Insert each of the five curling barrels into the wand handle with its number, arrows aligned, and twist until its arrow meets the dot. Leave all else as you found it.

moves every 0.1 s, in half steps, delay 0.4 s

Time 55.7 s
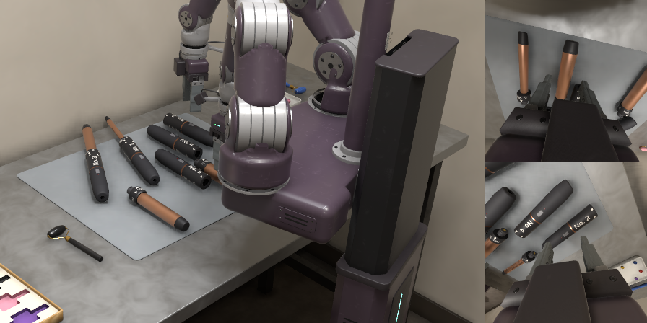C529 R487718705500600500466500594056e520606681 L513727646500600500432500427055e517608614

L504498497500500500492
L506500497
L506504497
L505512498
L503520499
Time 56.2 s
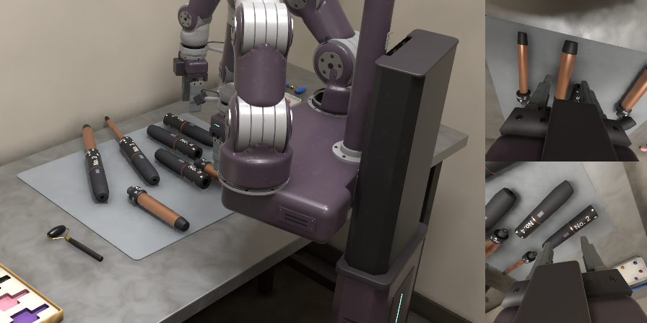C529 R486718704500600500466500594056e520606681 L513727646500600500432500427055e517608614

L502526497
L499528497502500501500
L499530497
L502530497
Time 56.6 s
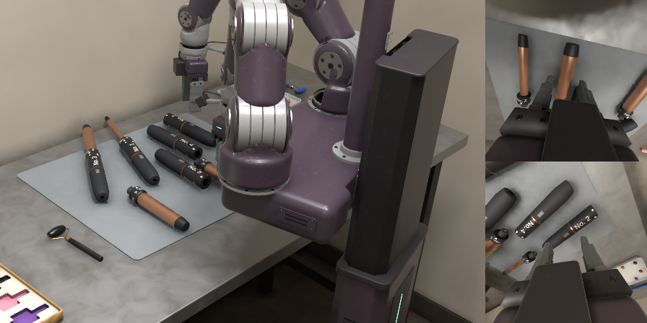C529 R486718704500600500466500594056e520606681 L514729646500600500432500427047e517609615

L502528497
L501520498
L499514497
hold
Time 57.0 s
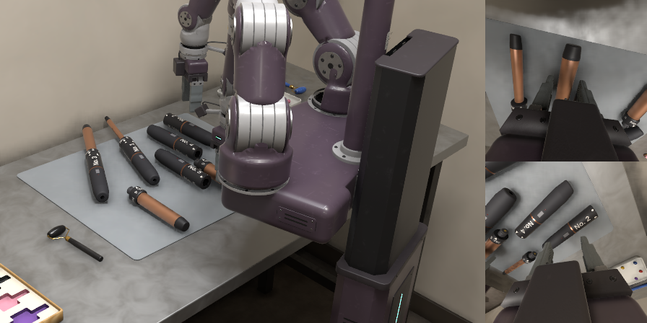C529 R486718704500600500466500594056e520606681 L514735646500600500432500427047e517613618

L501502498
hold
hold
L501498498500500500460
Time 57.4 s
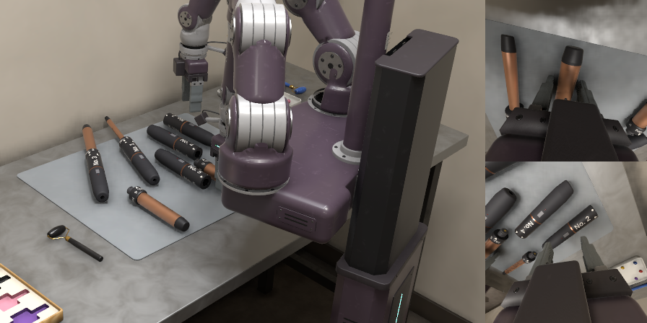C529 R486718704500600500466500594056e520606681 L514740646500600500432500427047e517617621

L501498498500500500460
L499498497500500500460
L499498497500500500490
L502498497500500500490
L502498497500500500490
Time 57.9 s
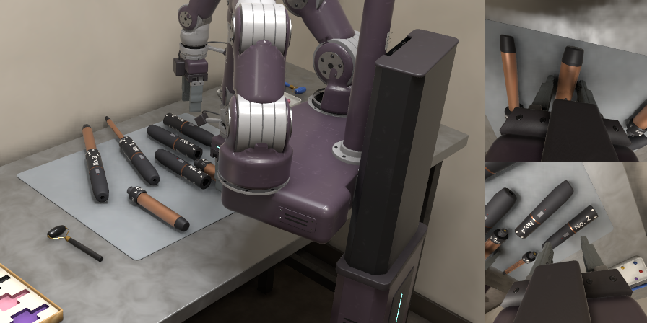C529 R486718704500600500466500594056e520606681 L514740646500600500432500427045e517618621

hold
hold
hold
hold
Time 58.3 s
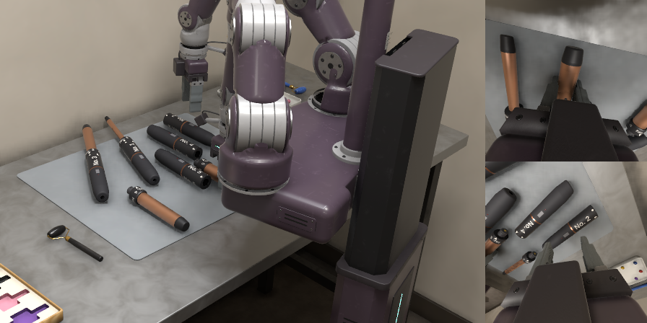C529 R486718704500600500466500594056e520606681 L514740646500600500432500427030e517617621

L502494501
L505490503
L511492509
L514498512
L512502511
L507504504
hold
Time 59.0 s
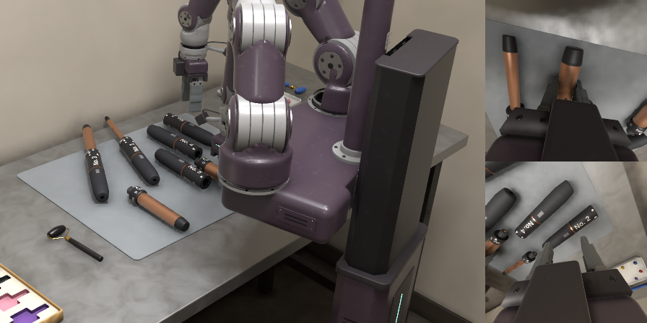C529 R486718704500600500466500594056e520606681 L515739646500600500432500427030e517617621

L501500498
L501498498
hold
L501498498502500501519
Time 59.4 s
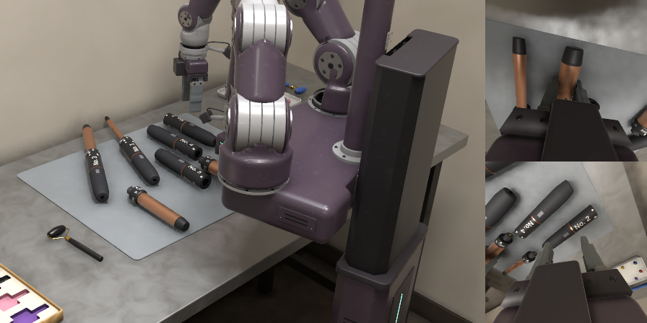C529 R486718705500600500466500594056e520606681 L517739649500600499432500427030e518618622

hold
hold
hold
hold
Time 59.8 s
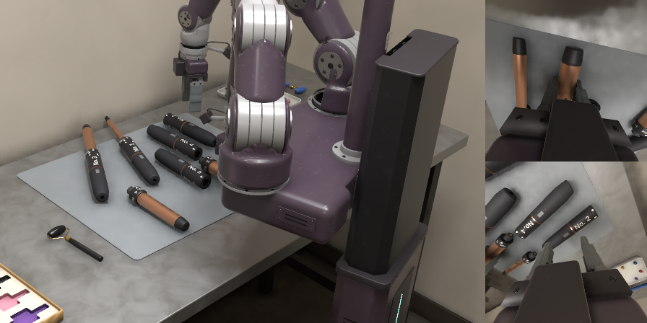C529 R486718704500600500466500594056e520606681 L517740649500600500432500427036e519618622

hold
L501496498
L502480497
L498460499
L485442510
L470436525
L449454542
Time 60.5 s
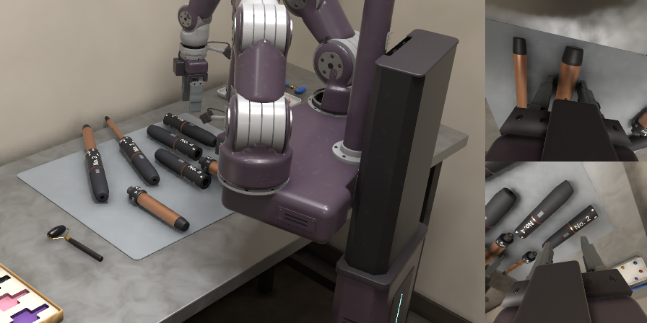C529 R486718704500600500466500594056e520606681 L517739649500600500432500427049e519618622

L435480555
L445498545
L464502528501500503500
L485502510
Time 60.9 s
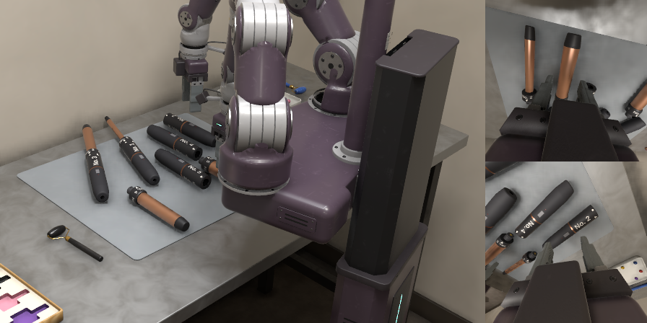C529 R487718704500600500466500594056e520606681 L514729651500600501432500427049e517611617

hold
hold
hold
L503504499
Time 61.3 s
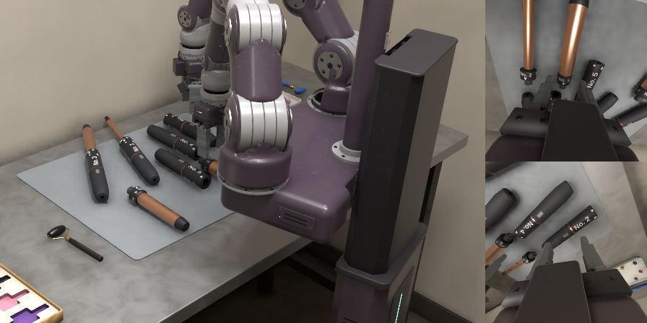C529 R486718705500600500466500594056e520606681 L502727661500600500432500427049e511613620

L508514498
L508528498
L505538498
L504542497
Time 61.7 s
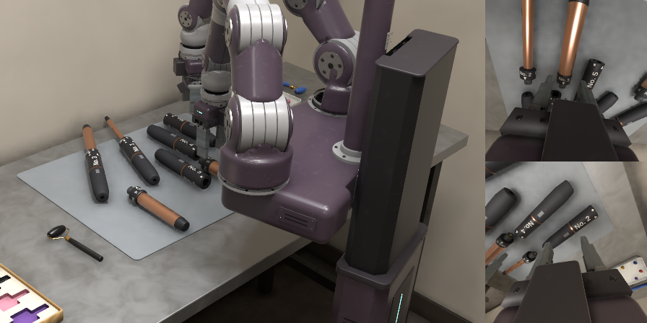C529 R486718704500600500466500594056e520606681 L502727661499600500432500427049e511613621

L502542497
L501532498
L499518497
hold
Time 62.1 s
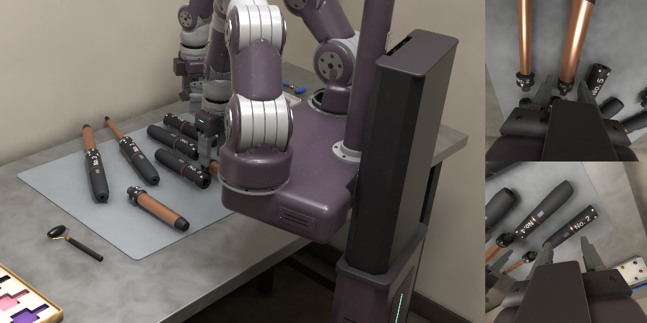C529 R486718704500600500466500594056e520606681 L504734662499600500432499427049e511617623

L501500498
hold
hold
L501498498500500500460
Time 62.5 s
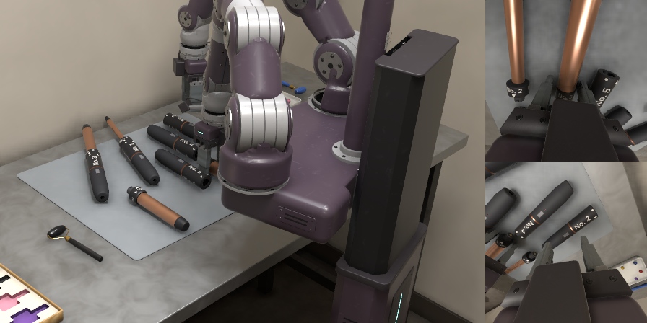C529 R486718704500600500466500594056e520605681 L504740661499600500432499427049e511623626

L501498498500500500460
L501498498500500500465
hold
hold
hold
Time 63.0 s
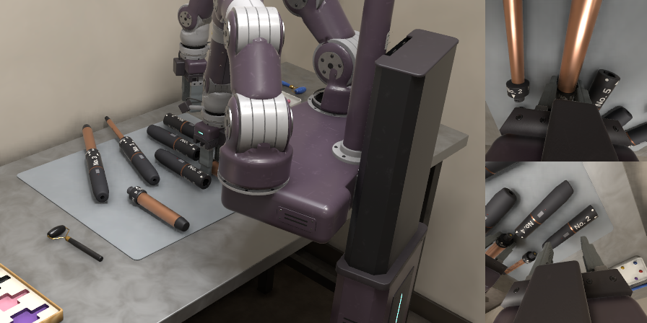C529 R486718704500600500466500594056e520606681 L504740662499600500432499427033e511623626

L499482497
L499462497500498500500
L497440494500490500500
L488428489500478500500
L474440481500456500500
L460462473498434499500
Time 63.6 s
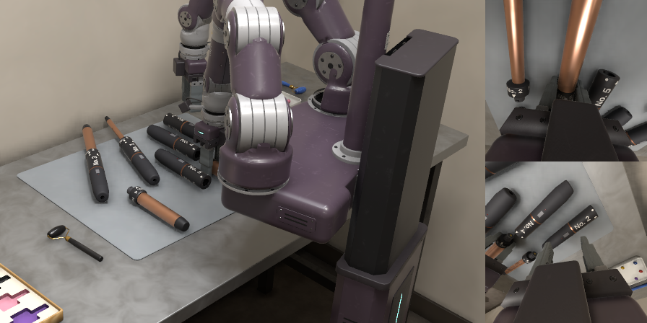C529 R486718705500600500466500594056e520606681 L504739662499600500432499427033e511622626

L451480468498418499500
L447488464500410500500
L445492463499408502500
L445492463499406502500
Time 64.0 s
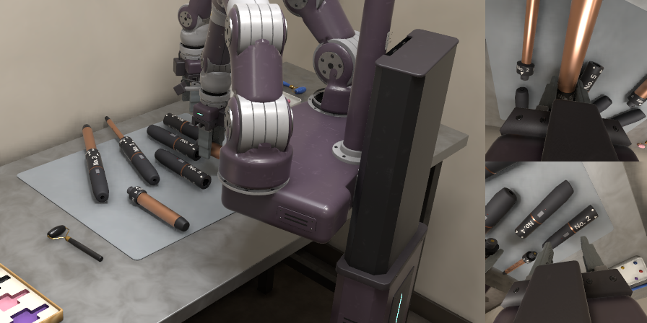C529 R487718704500600500466500594056e520605681 L501726660499600501446500416033e510612619

L445492463500406500500
R500498496500498500500 L445492463500406500500
R499498490500488500500 L445494463498406499500
R495500481500476500500 L445494463497406501500
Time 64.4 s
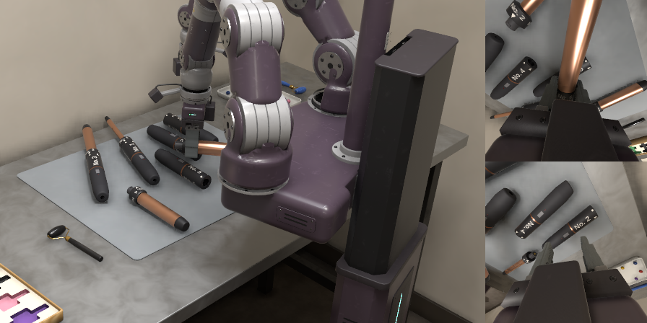C529 R486718704500600500466500594056e520606681 L490723653499600500507500400033e504609615

R487502465500452500500 L445492463499406502500
R482502451500432500500 L447492464500408500500
R479502440500416500500 L445492463500406500500
R477504434500408500500 L445492463499406502500
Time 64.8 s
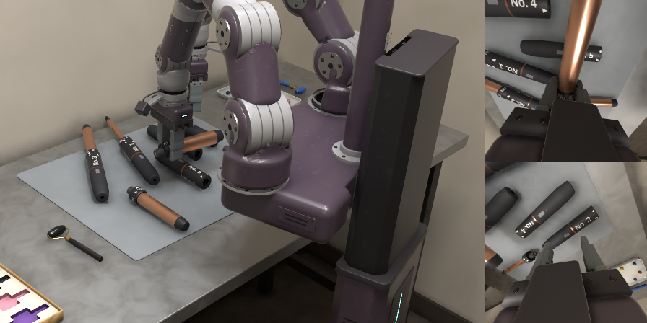C529 R486718704500600500463500593056e520605680 L478722646500600500570500428033e497608610

R477506434499406502500 L446492465499406502500
R477506434499408502500 L446492465501408503500
R477506434497406501500 L444492464501406503500
R477506434498406499500 L446492465502408501500
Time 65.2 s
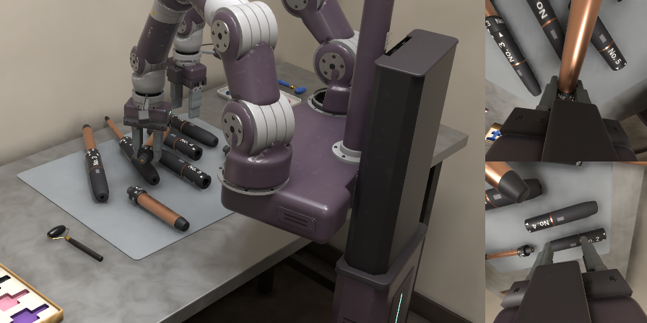C529 R483719695500600500425500566056e517605675 L466721638501600499600499490033e490607605

R479508435500408500500 L448492466500410500500
R487510438499410502500 L450494470499414502500
R504518443497420501500 L459494475499430502500
R520526452497438501500 L473494483501452503500
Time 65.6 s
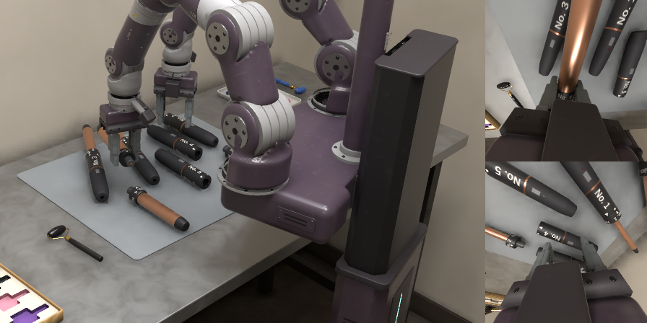C529 R477721681500600500400500503056e513606667 L454719631500600500583500556033e484607601

R518518471499464502500 L487494490501474503500
hold
L502498501
R503500499498500499500
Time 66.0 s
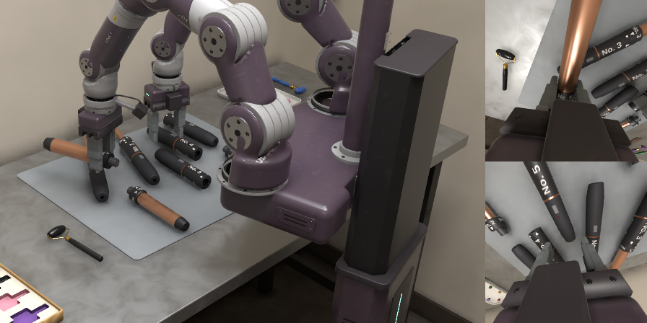C529 R475724668500600501419501442056e510607660 L443719624501600500535500594033e479609597

R503500499
hold
hold
hold
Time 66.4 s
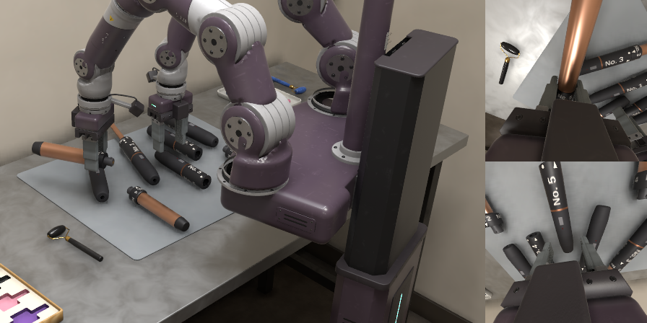C529 R477726664500600500429500429056e509608658 L441718623500600500524500597033e478608596

hold
R503498502 L503498502
hold
hold
hold
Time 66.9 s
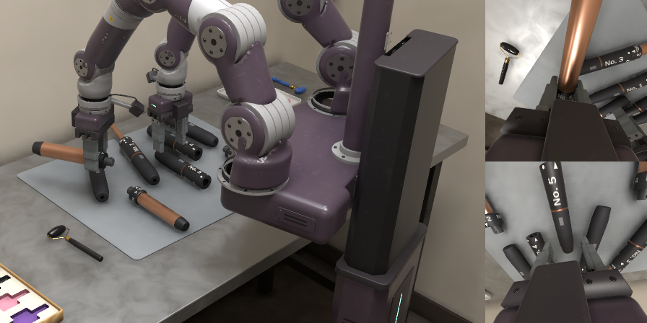C529 R477726664500600500429500429056e509608658 L441718623500600500524500597033e478609596

R503506499
R503514499
R503528499
R501538498
R503544499
